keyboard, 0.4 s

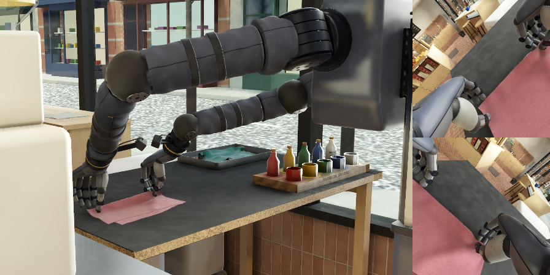R -147 410 1513, -1 100 1, -81 -2 59, 0, tips 16 42 122, 21 57 124, 5 58 124, -13 54 121, -28 56 110. L -283 403 1368, -3 100 3, 53 5 -84, 29, tips 15 -25 124, 21 -69 126, 4 -69 126, -13 -70 122, -27 -72 109. Base. Camera 430, 0 17 99, 100 0 0

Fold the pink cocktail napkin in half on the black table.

R> x1 L> d8 r11 s4 i1 q1 z7 thumb 1 2 0 index 0 -2 0 middle 0 -2 0 ring 0 -2 0 little 0 -1 0
